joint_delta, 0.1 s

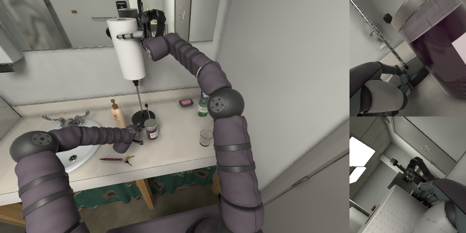R joints -11 44 15 46 135 -9 -75, 856 64 601, 58 82 0, 82 -58 1, 113, tips 16 -26 137, 20 102 140, 3 102 141, -13 103 137, -28 106 121. L joints 20 54 29 104 13 -37 -55, 720 124 2, 44 -10 -89, -87 19 -45, 0, tips 34 -88 105, 30 -117 140, 5 -31 67, -9 -29 61, -21 -30 56. Torso joints 582. Camera 55 -15 762, 72 -14 -68, -19 -98 0

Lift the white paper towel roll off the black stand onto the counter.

R505507520479511484474485t501515505i500489501m500491501r500499500l500500500 L490501488492520514490500t500500500i499514505m500500500l500500500
